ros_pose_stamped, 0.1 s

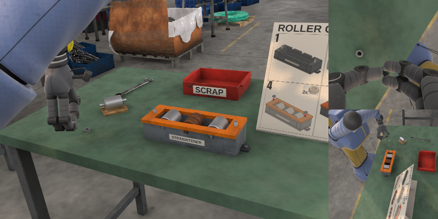R 443 62 901, 0 0 -100, -77 -64 0, 0, tips 0 -13 158, 15 10 161, -15 9 159. Base. Camera 63 -713 1306, 63 65 -42, 69 -72 -8
pose: {position: {x: 0.4427, y: 0.0623, z: 0.9012}, orientation: {x: 0.905, y: -0.426, z: 0.000, w: 0.003}}
gripper: {position: 0.0001}
thumb: {thumb_x: 0.0000, thumb_y: -0.0132, thumb_z: 0.1579}
index: {index_x: 0.0152, index_y: 0.0102, index_z: 0.1605}
middle: {middle_x: -0.0152, middle_y: 0.0088, middle_z: 0.1595}
base: {forward: 0.0000, left: 0.0000, turn_left: 0.000}

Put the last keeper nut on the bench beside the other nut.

pose: {position: {x: 0.4377, y: 0.0664, z: 0.8721}, orientation: {x: 0.860, y: -0.511, z: -0.001, w: 0.002}}
gripper: {position: 0.0000}
thumb: {thumb_x: 0.0000, thumb_y: -0.0109, thumb_z: 0.1566}
index: {index_x: 0.0152, index_y: 0.0071, index_z: 0.1590}
middle: {middle_x: -0.0152, middle_y: 0.0070, middle_z: 0.1584}
base: {forward: 0.0000, left: 0.0001, turn_left: 0.000}
